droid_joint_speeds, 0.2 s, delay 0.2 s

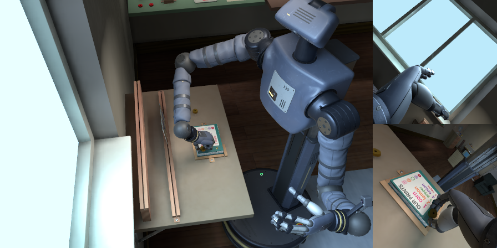R joints 63 36 -96 95 98 -88 -121, 368 -156 47, 0 2 -100, -100 1 0, 24, tips 15 27 124, 24 65 125, 6 67 125, -10 40 66, -21 39 59. L joints -3 13 62 128 104 -70 37, 392 380 443, 48 -87 13, -83 -50 -26, 96, tips 15 12 123, 21 -106 124, 4 -106 125, -13 -107 122, -28 -104 102. Torso joints 783. Camera 826 687 1313, -27 -60 -75, -90 43 -2

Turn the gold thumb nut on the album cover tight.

[-0.03, 0.07, 0.06, -0.02, 0.10, 0.11, 0.20, 0.81, 0.000, 0.000, 0.000, -0.002, -0.017, -0.001, 0.002, 0.011, -0.002, 0.000, 0.000, 0.000, 0.000, 0.000, 0.000, 0.00, 0.00, 0.00, 0.00, 0.00, 0.00, 0.00, 0.00, 0.000, 0.000, 0.000, 0.000, 0.000, 0.000, 0.000, 0.000, 0.000, 0.000, 0.000, 0.000, 0.000, 0.000, 0.000, 0.000]
